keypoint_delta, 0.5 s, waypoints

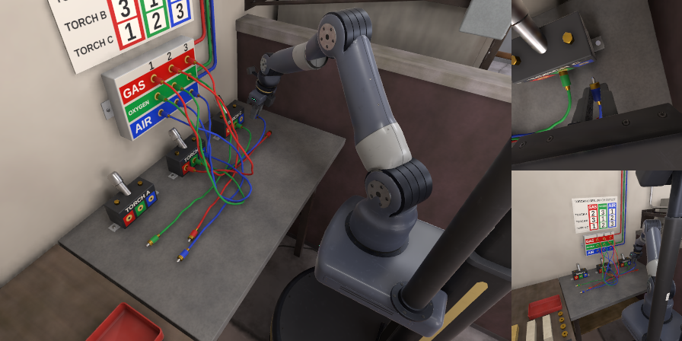R 15 685 1025, -25 96 16, 55 0 84, 15. Base. Camera 748, 2 69 73, 100 -3 0

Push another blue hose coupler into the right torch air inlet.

R485530500508499509490499486 B500500500
